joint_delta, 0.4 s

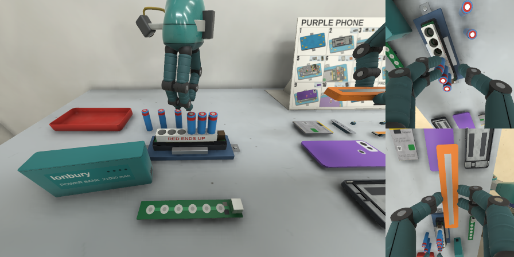R joints 96 89 -77 131 -83 79 63, 367 -263 171, -1 1 -100, -100 -2 1, 18, tips 0 -18 145, 12 18 146, -12 18 146. L joints 109 39 -88 100 -85 76 61, 437 10 124, -2 0 -100, 93 -37 -2, 25, tips 0 22 145, 12 -21 147, -12 -20 146. Torso joints 445. Base. Head 0 38. Camera 191 0 238, 79 0 -62, 0 -100 0

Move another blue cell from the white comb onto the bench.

R502502502502502502501485t500529486i500476489m500476489 L495479477531477473552491t500495501i500505500m500505501 T499 B500500500
